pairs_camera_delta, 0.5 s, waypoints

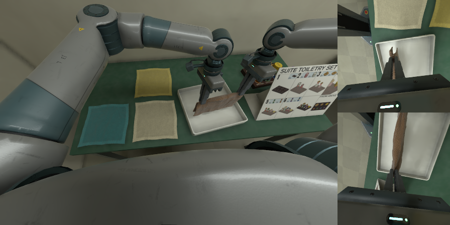R 364 -103 593, 3 58 82, -24 -79 57, 5. L 163 -58 571, 4 58 82, -24 -79 57, 8. Base. Head -7 63. Camera 650, 0 -45 -89

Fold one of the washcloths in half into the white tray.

R: position x=-1 y=+1 z=+10 rotation rx=+0.1 ry=+0.1 rz=-0.2 grip=+1 | L: position x=-2 y=+1 z=+10 rotation rx=+0.4 ry=-0.2 rz=-0.1 grip=-3 | base forward=+0 left=+0 turn_left=+0.0
